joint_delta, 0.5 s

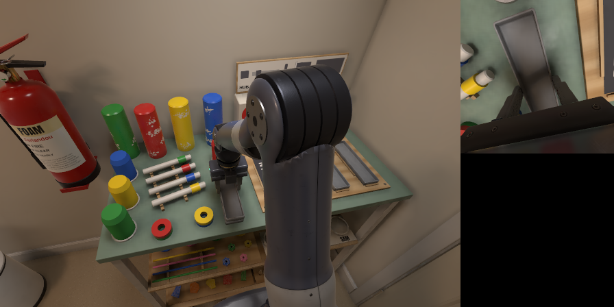R joints -7 31 97 0 52 7, 468 47 38, 1 0 -100, -1 -100 0, 57. Torso joints 407. Base. Head -12 44. Camera 21 137 637, 70 -15 -70, -21 -98 0

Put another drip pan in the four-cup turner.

R605476486499538394496 B500500500
